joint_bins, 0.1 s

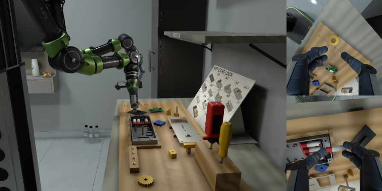R joints -44 18 72 -27 -109 -50, 458 82 84, 7 13 -99, -1 99 13, 36, tips 0 -26 145, 12 29 147, -12 26 146. L joints 16 -4 113 -13 -71 -161, 472 358 167, -1 0 -100, 82 57 -1, 31, tips 0 25 146, 12 -23 147, -12 -23 147. Torso joints 802. Base. Camera 438 -1057 465, 5 96 -27, 100 -6 0

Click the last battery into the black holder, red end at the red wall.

128 128 129 128 128 128 44 128 128 128 128 128 128 128 128 128 128 128 128 128 128 128 63 128 128 128 128 128 128 128 128 128 128 128 128 128
